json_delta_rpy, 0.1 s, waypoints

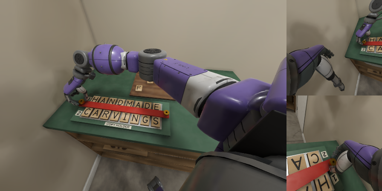R 611 -9 57, -1 1 -100, 17 99 1, 26, tips 15 26 125, 24 68 125, 6 67 126, -10 40 66. L 445 222 247, 0 0 -100, -100 0 0, 96, tips 15 12 123, 21 -106 124, 4 -106 125, -13 -107 122. Base. Head -40 47. Camera 153 -51 445, 52 -44 -73, -64 -76 0

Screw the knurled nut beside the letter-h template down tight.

{"right": {"position": {"x": 0.1, "y": 0.3, "z": -0.2}, "rotation": {"roll": -0.4, "pitch": -0.2, "yaw": -21.4}, "grip": 0.08, "thumb": {"thumb_x": 0.0, "thumb_y": 1.0, "thumb_z": 0.0}, "index": {"index_x": 0.0, "index_y": -8.5, "index_z": 0.6}, "middle": {"middle_x": 0.0, "middle_y": -8.4, "middle_z": 0.0}, "ring": {"ring_x": 0.0, "ring_y": 0.6, "ring_z": -0.4}}, "left": {"position": {"x": 0.2, "y": 0.0, "z": -0.1}, "rotation": {"roll": 0.0, "pitch": -0.1, "yaw": 0.1}}, "base": {"forward": 0.3, "left": 0.3, "turn_left": 0.0}, "head": {"pan": 0.2, "tilt": 0.0}}
